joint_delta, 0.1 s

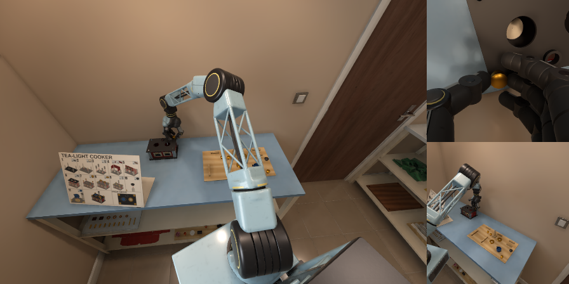R joints 19 57 35 76 -32 54 -31, 881 22 996, 5 6 -100, 62 78 7, 19, tips 0 -21 175, 30 13 177, 0 21 179, -30 13 177. Torso joints 603. Base. Camera 13 165 1757, 63 -33 -70, -46 -89 0

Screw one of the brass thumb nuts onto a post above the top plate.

R465477438514544470706485t500506498i500501500m500489497r500501500 B500500500
